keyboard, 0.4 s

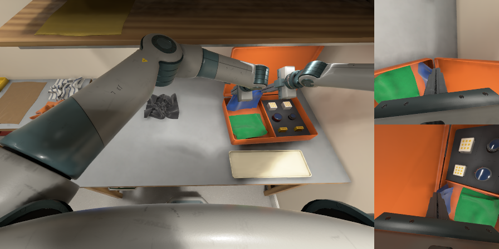R 396 584 567, -16 84 53, 6 54 -84, 2. L 236 585 555, 0 84 54, -6 -54 84, 2. Base. Head 0 58. Camera 1533, 0 85 52, 100 0 0

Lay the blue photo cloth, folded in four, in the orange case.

R> d1 f15 s19 k2 x2 L> d1 f15 s19 k2 x1
